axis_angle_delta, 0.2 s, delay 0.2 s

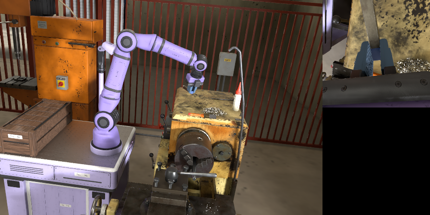R 704 64 1337, -15 31 -94, 90 44 0, 16. Camera 652 -1535 1810, -7 93 -35, 99 10 8

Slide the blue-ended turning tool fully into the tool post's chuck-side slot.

position: -3.3 -9.2 -0.3; rotation: -0.02 -0.01 -1.00 22.8; gripper: 0.0
